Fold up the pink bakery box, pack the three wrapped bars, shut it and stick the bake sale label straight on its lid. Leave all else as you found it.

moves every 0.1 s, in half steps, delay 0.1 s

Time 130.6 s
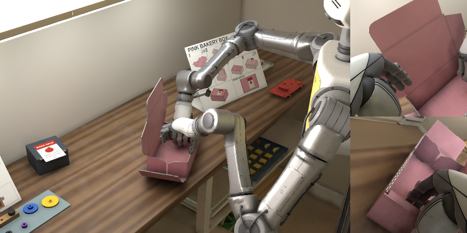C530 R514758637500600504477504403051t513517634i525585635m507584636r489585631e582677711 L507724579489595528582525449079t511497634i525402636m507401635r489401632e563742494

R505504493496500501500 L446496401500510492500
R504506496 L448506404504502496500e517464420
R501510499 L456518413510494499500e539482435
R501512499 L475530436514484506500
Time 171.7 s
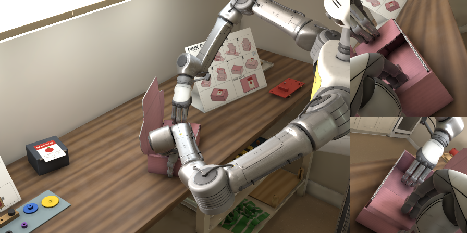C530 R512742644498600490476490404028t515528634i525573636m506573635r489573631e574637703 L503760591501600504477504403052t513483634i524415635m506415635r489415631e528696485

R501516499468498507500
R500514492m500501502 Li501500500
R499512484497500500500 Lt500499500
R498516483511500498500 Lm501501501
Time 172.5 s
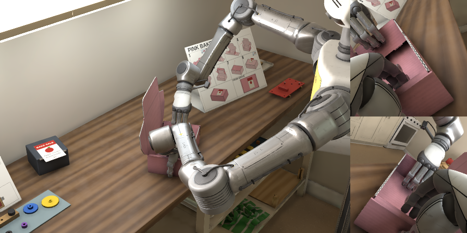C530 R512749641496599483479483404029t515528635i525573636m506573636r489573631e574648705 L503760591500600504478504403052t513483634i525416635m507415635r489415631e528696485

R499528496519500497500 Lt500499501m500501501
R502524496516500497500
R502516496511500498500i500499499m501499499
R501508499t500500499
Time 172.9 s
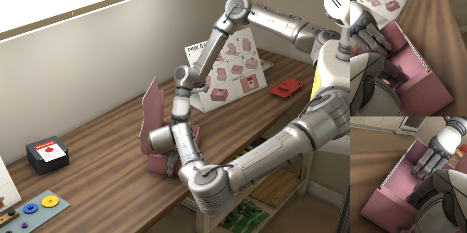C530 R512755641499600497478497402028t515529635i525573636m506573636r489573631e568645699 L503759591500600504478504403051t513483634i525415636m507415635r489415631e528696485

R500502500503500500500
R501500501m500499500
Lt500500499
Rt500500501m499499500 Li501499500
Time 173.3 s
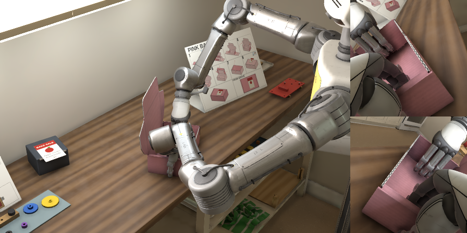C530 R512756641500600500478500402027t515529634i525572635m507573635r489573631e567645697 L503759591500600504478504403051t513483635i525416636m507415636r489415631e528696485

hold
R501500499i501500501
R504500499
hold
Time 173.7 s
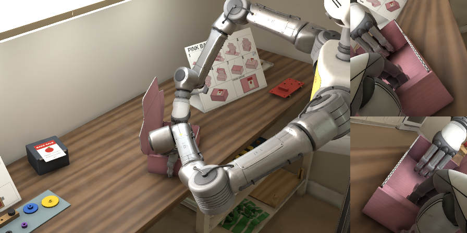C530 R512756641500600500478500402027t515529635i525573635m506572635r489573631e567645697 L503760591500600505477505403051t513483634i525416635m507415635r489415631e528696485

Ri499500500
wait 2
R500500500t501504500i500495500r500497500
Rt501506500i500494500r500495500
Rt501506500i500499500
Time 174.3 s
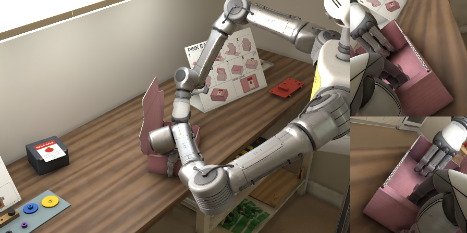C530 R512756640500600500478500402027t515530635i525572636m506572635r489573631e567645697 L503760591500600505477505403051t513483634i525416635m507415635r489415631e528696485

Rt501512497i499494498m500497499r500495500 Lt500500501
Rt502523492i499487496m500494498 Li500499500
Rt503532486i498482493m500491497r500495498
Rt503530487r500495498 Lt500501500m499500500
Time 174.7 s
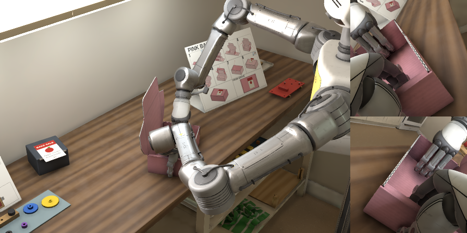C530 R512756641500600500478500402017t516535634i524566635m506569634r489567631e567645697 L503760591500600504477504403051t513483634i525416635m507416635r489415631e528696485

Rt502528488i499491497m500494499 L504516496i500497500
Rt502526489r500499500 Lm500498501
Rt501526489 Li500496501
R500496492t502528488i499489496m500496499r500499500 Li500495501m500497501
R499494496t502528487r500499500 Lt500499500
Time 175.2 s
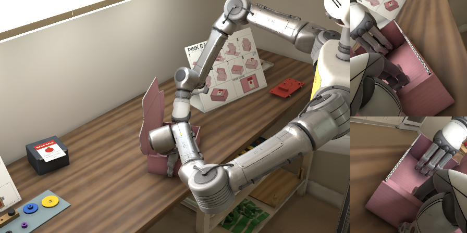C530 R512757642500600500478500402005t517540633i524560633m506561633r489563630e567645698 L503760591500600504477504403050t513484634i525417635m506417635r489415631e528696486

R496492498499498499500t501528487
R493494498507498496500t501527488 Li501494501m500496502
R495496494522498494500t501527488m499496498r500499500 Lm501496502
R496496493526500496500t501527488 Lt500499500
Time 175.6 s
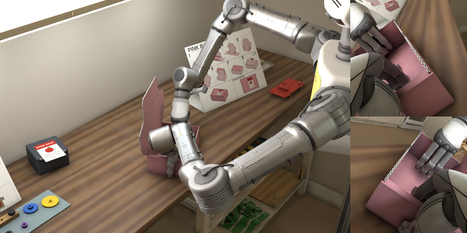C530 R511757642502600504479504402004t517541633i525561634m507562633r489562630e566644696 L503760591501600504477504403051t513483634i525416635m506416635r489415631e528696485

Rt500527488 Li501494501
Rt500527488m500496498r500499500
Rt500527487i498490496
Rt500527487r500498500 Lm501496501
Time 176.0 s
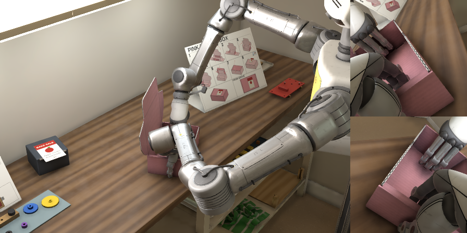C530 R511757642503599513479513403004t517541633i525560634m506561633r489562630e562639689 L502760590500600504478504403051t513483634i525416635m506416635r489415631e528696485

Rt500527487 L506510495
Rt500527488m500495498 L504498486
Rt499527488r500497499 L504474483
Rt499526488m500495497 L503442489i499500500
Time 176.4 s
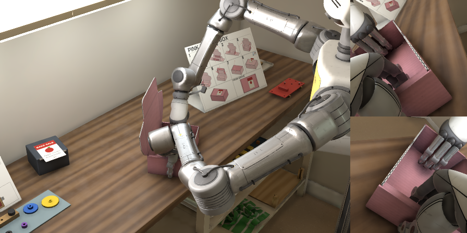C530 R511756642503599513479513403004t517541633i525560634m506561633r489562630e562638689 L503759589501600503477504403055t513483634i526411636m507412636r489415631e528695484

Rt499526488 L502412496i499504500m499502500
Rt499526488i498490497 L501398499i499504499m499503499
Rt499526488 L507402505501496501500
Rt499528487i498489496m500493497 L514420512506486503500m500502499
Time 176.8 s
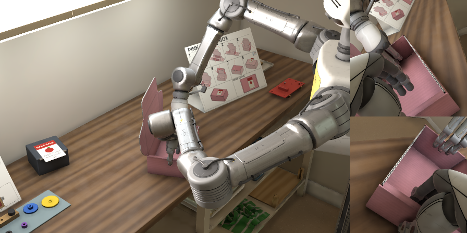C530 R511756641503599513479513403004t517541633i525561634m506561632r489561630e562638689 L502741588500600503478503403052t513483634i525415636m506414636r489415631e526686481

Rt499528488i498488496 L520448519508476503500m500501500
Rt498528488 L527474524512468505500
Rt498528488r500496499 L531492526514466506500
Rt498528487 L533496527515466505500
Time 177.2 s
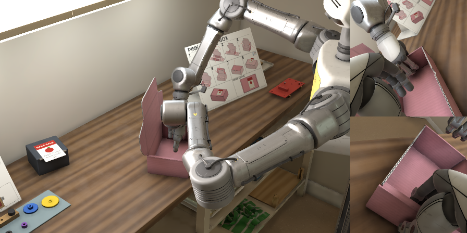C530 R511756641503599513479513403004t517541633i525560635m507561633r489561630e562638689 L506731592496599509496509401051t513483634i524415635m506415635r489415631e527684478

Rt498528487 L531498529515466505500
Rt498528487m499493497r500496498 L531498529514464506500
Rt498528487i498489496 L531498529514464506500
Rt497528487 L532496530515464508500
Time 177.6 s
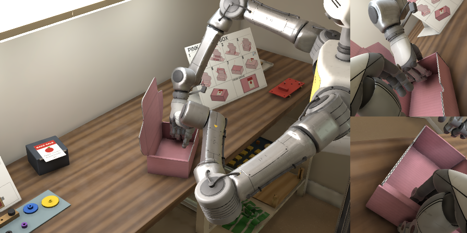C530 R511756641503599513479513403004t517540634i525560635m507561633r489561630e562638689 L512730598488598517521519404051t513483634i524415635m506415635r489415631e532697478

Rt497528488 L532496530515464508500
Rt497528488 L531498529514466506500
Rt497528487 L531500531514466506500
Rt497528487 L532502533512464508500
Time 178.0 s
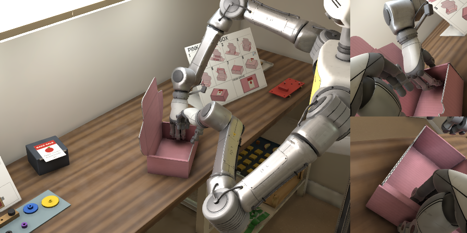C530 R511756641503599513479513403004t517540634i524560635m506561633r489561630e562638689 L518729605479595524543531415051t513483634i524415635m506415635r489415631e539716486

Rt496528487m500492496 L532504536514464509500
Rt496528487 L532508538512466511500
Rt496528487 L533514543512466511500e550566582
Rt496528487i499490496 L534520547512466513500e551558583
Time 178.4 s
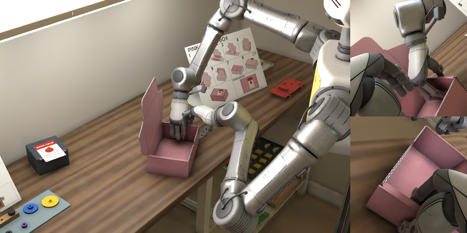C530 R511756642503599513479513403004t517540634i524560635m507561633r489561630e562638689 L523730612467590526561542433051t513483634i524415635m506415635r489415631e548733502

Rt495528487 L534524550512466513500
Rt495527487 L533526551512466513500
Rt495527487 L534528553511468515500
Rt495527487 L534528553512468516500e554528578
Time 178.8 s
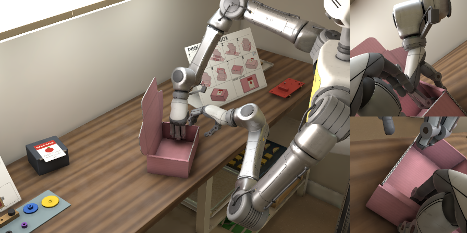C530 R511756642503599513479513403004t517540634i525560634m507561633r489561630e562638689 L529735623452584524571553454051t513483634i524415635m506415635r489415631e561745520

Rt495527487r500496498 L530524548512470513500e546518572
Rt495527488 L525520542511474512500e539512564
Rt494527488i498491497 L518514529508482509500e527506545
Rt494527488 L511506512
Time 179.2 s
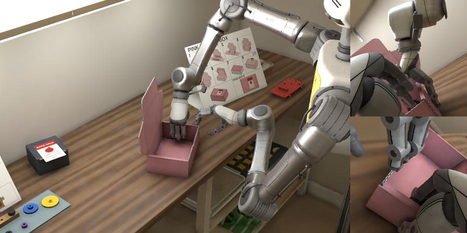C530 R511756642503599512479513403004t517540633i525560634m507561633r489561630e562638689 L534740633440577519573563474051t513483634i524415635m506415635r489415631e571750535

Rt494527488 L503500500500498500500
Rt494527488
Rt494527488
Rt493527488 Lt501497500i500503500m500504500r500503500
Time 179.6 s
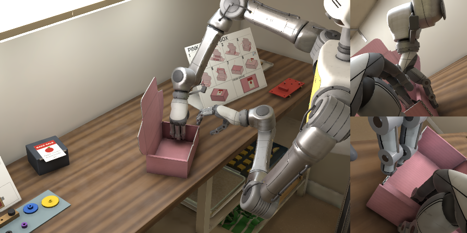C530 R511756642503599513479513403004t517540633i524561635m507561633r489560630e562638688 L535740634439577518573564476051t513483634i524415635m506415635r489415631e573750538

Rt493527488m499492496 Lt501493500i500507500m500507500r500507500
Rt493527488 Lt502490500i500510500m500510500r500510500
Rt493527488 Lt502489500i500511500m500510500r500511500
Rt493527488 Lt502490500i500511500m500511500r500511500
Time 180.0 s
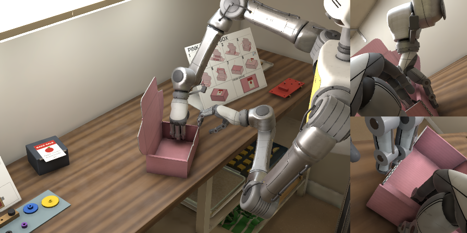C530 R511756642503599512479513403004t517540633i524561635m506561633r489560630e562638689 L535740634439577518573564476035t514475634i524423635m506424635r489423631e573750538

Rt492527488 Lt501495500i500504500m500505500r500505500
Rt492527488 Lt500497500i500504500m500505500r500505500
Rt492526488 Lt500499500i500501500m500501500
Rt492526488m499491495 Lt500494498i500505499m500503499r500502500
Rt492526488r500496498 Lt500499500i500501500m500501500
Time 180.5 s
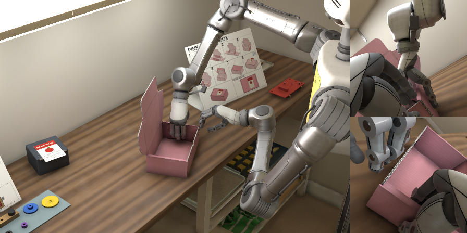C530 R511756642503599512479513403004t517540633i524561635m506561633r489560630e562638689 L535740634439577518573564476019t516467634i524432635m506433635r489433631e573750538

Rt492526488i499491497 Lt500498500i500501500m500501500
Rt492527488 Lt501490497i500505499m500503499
Rt492527488 Lt500500501i500501500m500499500
Rt492527488 Lm500499500
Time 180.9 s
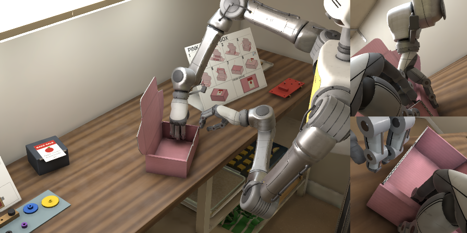C530 R511756642503599513479513403004t517540633i524561635m505560632r489560629e562638688 L535740634439577518573564476009t517460632i525436635m506435635r489433631e573750538

Rt492527488 Lt499506502i500497501
Rt492527488
Rt492527488
Rt492527488
Rt492527488
Rt492527488 L504498496
Rt492527488
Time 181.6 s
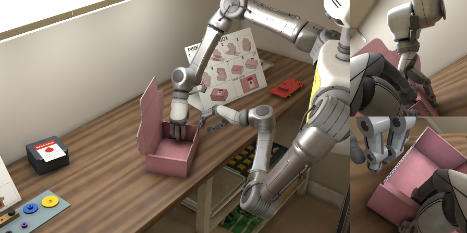C530 R511756642503599513479513403004t517540633i524561635m505560632r489560629e562638688 L535740634439577518573564476016t516466634i524433635m506433635r489433631e573750538

Rt492527488
Rt492527488
Rt492527488
Rt492527488 L496500498
Rt492527488m500491495 L472504499503504500500
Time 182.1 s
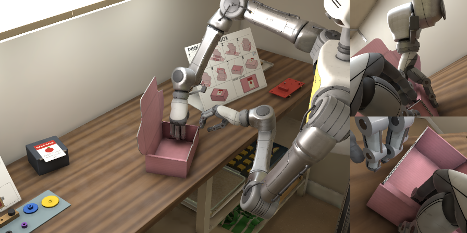C530 R511756642503599513479513403004t517540633i524561635m505560632r489560629e562638688 L535740634439577518573564476016t516466634i524433635m506433635r489433631e573750538

Rt492527488i499492497 L449508500503506500500
Rt491527488 L450508502
Rt491527488 L466504504501502499500e478488496
Rt491527488 L486504502498500489500e488492508
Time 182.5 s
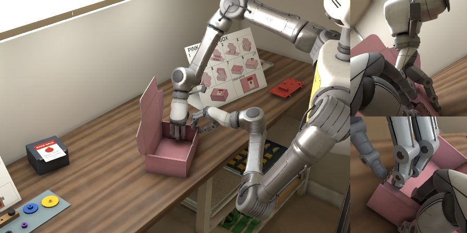C530 R511756642503599513479513403004t517540633i524561635m506560632r489560629e562638688 L526742635440577521573564475016t516466634i524433635m506433635r489433631e569749535

Rt491527488 L499506499493500477500
Rt491527488 L501508499490500471500
Rt491527488 L501510499490500474500t500498499
Rt492527488i499490497m500490495 L501512499492500483500
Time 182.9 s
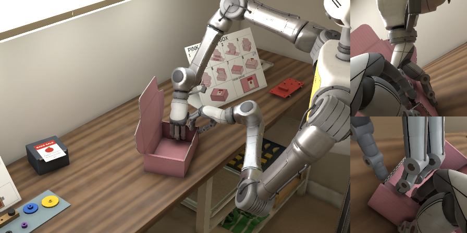C530 R511757642503599513479513403004t517540633i524561635m505560632r489560629e562638689 L526743635452586517582551472018t516466635i525431636m506433635r489433631e569748538

Rt492527488 Li501504499
Rt492527488
Rt492527487 Li500506499
Rt492524490i499493497m500491495 Li500507499
Rt493519493i500495498m500494497r500498499 L500516500i500508499
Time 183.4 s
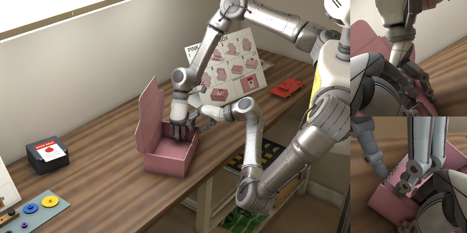C530 R511757642503599513479513403004t517540633i524561635m506560632r489559629e562639689 L526743635456588516584547471017t516465634i525430636m506433635r489433631e570748540

Rt494515495i500496499m501496499r501500500 L500518500t500500501
Rt495513496i500497499m501498499r500501500 Li499508498
Rt495511497m500499500r500502501 Li499509498
Rt496510497i499497499r500502501 Li499510498
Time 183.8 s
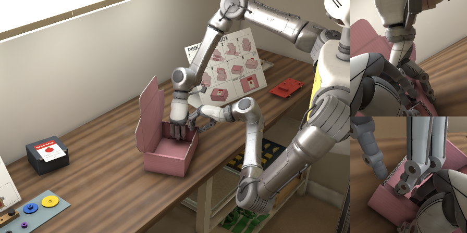C530 R511757642503599513479513403005t517539634i525561635m507560633r489560629e562639689 L526743635456588516583547471017t516465634i526430636m506433635r489433631e570748540

Rt496509497i499498499m499500500r500503502 L501518499i499510498
Rt497508497 Li499511498
Rt497508497i500498499
Rt497510497i500497499m501499500r500499500 L500514500i499512497
Rt497515495i499494498m501498499 L504486499
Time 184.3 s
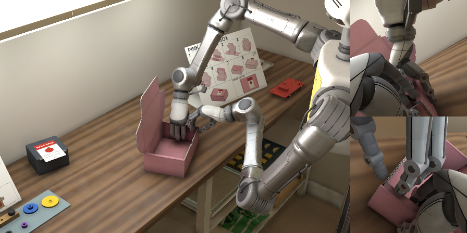C530 R511756642503599513479513403007t517539634i525562635m506561633r489563631e562638689 L526743635456588517583547472017t516465635i525430637m506433635r489433631e570748540

Rt497516494m500497499r500498499 L509456495i498513496e486488521
Rt497515495i499493498 L508454485i499505498
Rt497515495m500496499 L504472475i500494501
R502498493t496514495 L499488466i501491502
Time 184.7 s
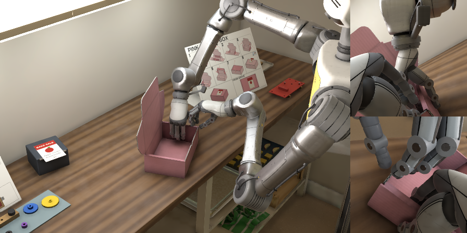C530 R511756642503599513479513403005t517541634i525562635m506562633r489562631e562638688 L527737634457589515584546471011t516465635i524443633m506433635r489433631e568747542

R499498487t496515494i499492497m500495498 L496490463
R498498480t496515495 L495492464
R496498474t496515495 L496492466
R496498469t496515495i499493498 L496492469
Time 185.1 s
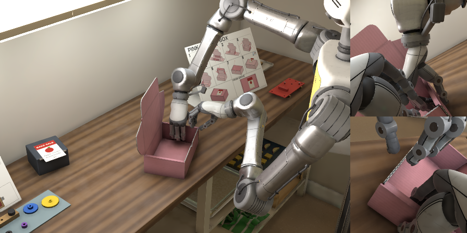C530 R510756640503599513479513403005t517540634i525562635m507561633r489561630e561638687 L526735627457589515584545470015t516465635i525434635m506433635r489433631e568748537

R496498466t496515494 L497494473
R497498467t495515494 L500494476e491498481
R497498473t495515495 L498494477
R497498479t495515495 L498494480
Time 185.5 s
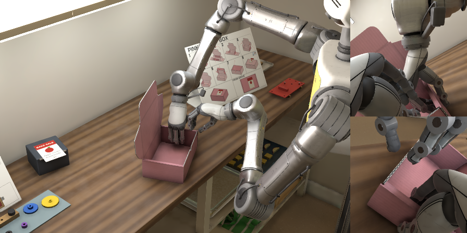C530 R509756633503599513479513403005t517540634i525562636m507561633r489561630e558638684 L525734621457589515584545471015t516465635i525434635m506433635r489433631e567748533

R498498486t495515495 L499496484
Rt495515495 L501496489
Rt495515494
Rt495515494
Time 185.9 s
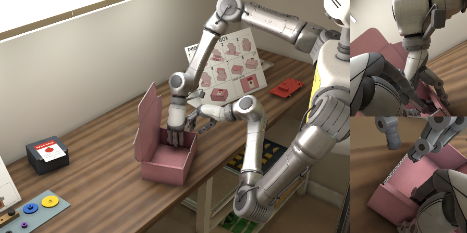C530 R509756630503599513479513403005t517540634i525562636m507561633r489561630e557638682 L525733618457589515584545471015t516465635i525434635m506433635r489433631e567748530

Rt495515494
Rt496511496i499495498m500496498 L503496500t500501499i500498500m500499500r500499500
Rt498504499i500498499m500499499 L507474499t499505499i500495500m500495500r500495500
Rt500499500i500501500m500501500r500501500 L509454492501502499500t499508499i500492500m500492500r500492500
L495466467505510490500t498510500i500490500m500490500r500490500
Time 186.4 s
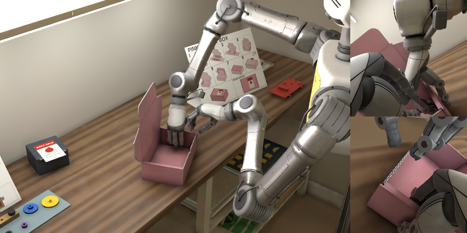C530 R509756630503599513479513403006t517540634i525562635m507561633r489561630e557638682 L525731618457589515584545471018t516466634i525432635m506432635r489431631e567748531

R503498497i500501500m500501500r500502500 L478490442507518481500t498511500i500489500m500489500r500489500e488498436
R502494496t500499500i500501500m500501500r500502500 L468502426510522475500t498511500i500489500m500489500r500489500e488498409
R500492494t500498500i500503500m500503500r500503500 L466502420510524472500t498511500i500489500m500489500r500489500e491494403
R503494494t499493500i500508500m500507501r500507500 L463502417510524472500t498510500i500491500m500491500r500491500e492488399
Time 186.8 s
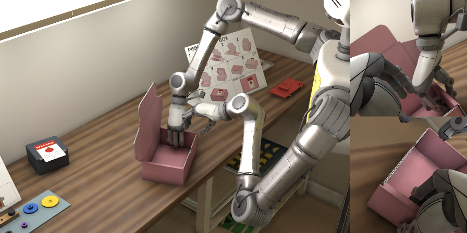C530 R509756630503599513479513403009t516538634i526564636m507563634r489563630e557638682 L522727609470593523585536463044t514479634i525419635m506418635r489418631e564747521

R505498493497500500500t498490500i500510500m500511501r500510501 L459502419508522474500e491478398
R505502493496500501500t498489500i499511500m500513501r500511501 L452506414507522475500e488470395
R505502493494500503500t498489500i499510500m500513501r500512501 L447506411504520475500t500501500
R505504493493502501500t498489500i500510500m500512501r500512500 L442506409503518476500
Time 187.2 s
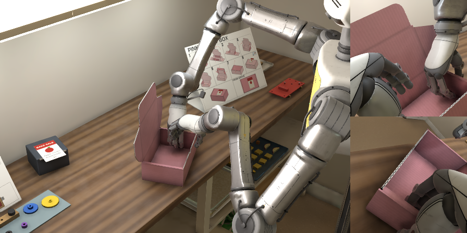C530 R509756629503599511479512403030t515528634i525574636m507574635r489573631e558639682 L514729591494595532584522450063t512489634i525410635m506410635r489409631e563743499

R505502493493502501500i500508500 L440504409501516477500
R505502493m500503500 L440504409501516477500
R506502492496500501500 L441504411501516477500
R505502493494500503500 L441504411500516479500
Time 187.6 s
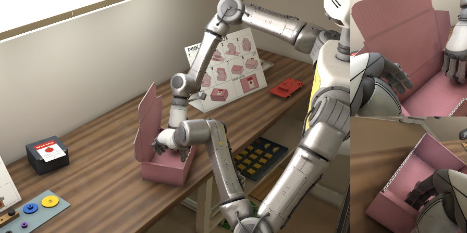C530 R509756628502600507478507403051t513518634i525584636m507585635r489585631e559641685 L501730572515593533579509439063t512489634i525410635m506410635r489409631e559733480

R505504493494502503500 L439506415500514479500e472452469
R505504493494502503500 L429508430504512475500e462458494
R506504495494502500500 L420510451510508472500e448462517
R504502496494500500500 L413512484513498472500e440472544
